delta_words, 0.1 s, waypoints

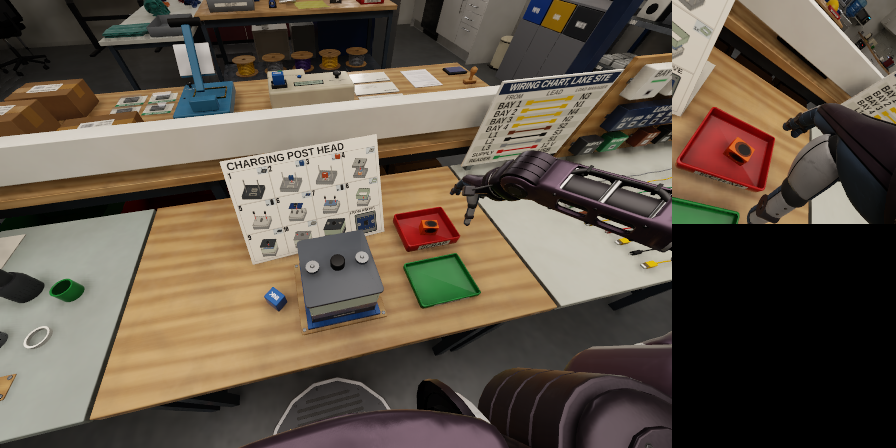R 306 443 409, -1 100 -1, 5 1 100, 81, tips 12 -11 103, 20 89 104, 5 90 105, -8 34 56, -18 33 50. Base. Head -13 52. Camera 643, 0 78 62, 100 0 0

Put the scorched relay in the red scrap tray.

done
